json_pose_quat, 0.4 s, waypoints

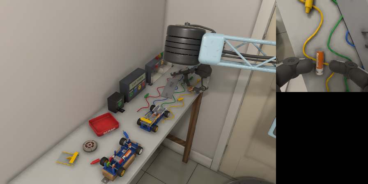R 615 -107 20, 23 14 -96, 97 -15 20, 26, tips 0 -27 158, 30 123 158, 0 22 160, -30 124 157. Camera 140 865 730, 54 -61 -58, -74 -67 1
{"arm": {"position": [0.615, -0.107, 0.020], "rotation": [0.022, 0.748, 0.650, 0.131], "gripper": 0.026, "thumb": [0.000, -0.027, 0.158], "index": [0.030, 0.123, 0.158], "middle": [0.000, 0.022, 0.160], "ring": [-0.030, 0.124, 0.157]}}

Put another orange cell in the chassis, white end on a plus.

{"arm": {"position": [0.615, -0.107, 0.012], "gripper": 0.019, "thumb": [0.000, -0.023, 0.158], "index": [0.030, 0.125, 0.157], "middle": [0.000, 0.019, 0.161], "ring": [-0.030, 0.125, 0.157]}}
